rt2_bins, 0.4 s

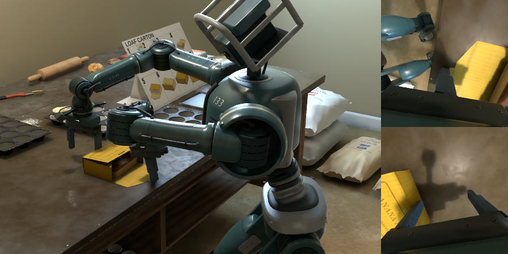R 550 -245 40, 1 1 -100, 86 -51 0, 104. L 310 -102 14, -17 10 -98, 84 -50 -20, 0. Base. Camera 142 1537 851, 3 -93 -38, -100 -4 0

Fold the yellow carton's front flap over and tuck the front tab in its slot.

0 128 128 128 128 128 128 14 130 127 129 132 136 127 255 128 128 128
